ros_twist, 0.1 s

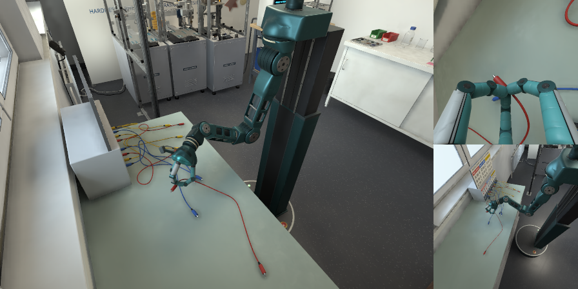R 578 100 81, 54 34 -77, -65 -42 -64, 1, tips 0 -5 133, 9 5 137, -9 5 137. Base. Camera 753 685 792, -40 -65 -64, -86 50 2

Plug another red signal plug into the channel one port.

twist: {linear: {x: 0.075, y: -0.278, z: 0.003}, angular: {x: -0.01, y: 0.00, z: -0.69}}
gripper: {position: 0.000}
thumb: {thumb_x: 0.000, thumb_y: 0.000, thumb_z: 0.000}
index: {index_x: 0.000, index_y: 0.000, index_z: 0.000}
middle: {middle_x: 0.000, middle_y: 0.000, middle_z: 0.000}
cmd_vel: {linear: {x: 0.000, y: 0.000}, angular: {z: 0.00}}
